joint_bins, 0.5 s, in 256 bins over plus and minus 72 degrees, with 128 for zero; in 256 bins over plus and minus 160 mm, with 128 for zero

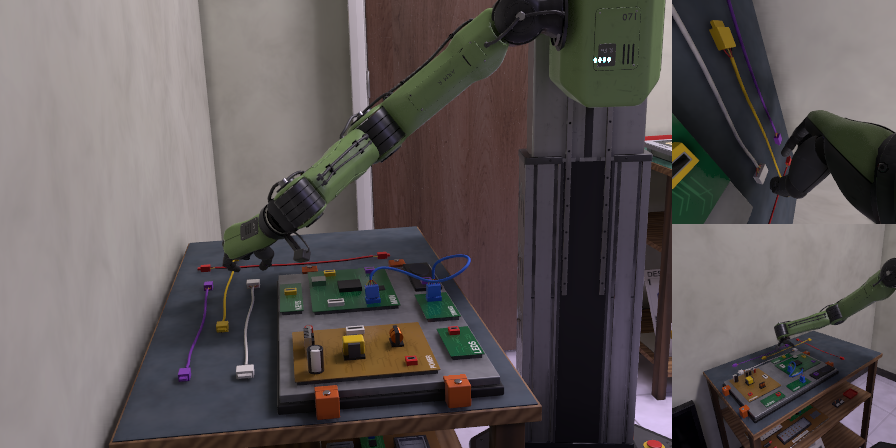R joints 4 52 66 -96 48, 259 -675 834, -70 -11 -70, 16 -99 0, 20, tips 15 22 124, 15 71 125, 6 43 75, -10 40 66. Torso joints 711. Base. Camera 1526 -345 1271, -96 -12 -27, -11 99 -5

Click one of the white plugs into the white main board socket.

123 126 122 137 133 53 128 128 128 128 128 128 128 128 128 128 128 128 128 128 128 128
